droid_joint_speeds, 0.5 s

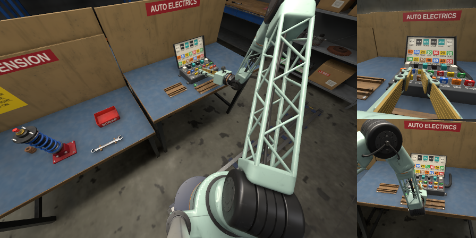R joints 23 60 106 118 71 19, 983 -101 959, 80 57 -21, 56 -82 -12, 33. Torso joints 166. Base. Camera 51 203 1585, 57 -5 -82, -9 -100 0

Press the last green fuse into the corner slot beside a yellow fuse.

[-0.01, -0.15, -0.38, -1.13, -0.28, 1.19, 0.75, 0.000, 0.000, 0.000, 0.000]
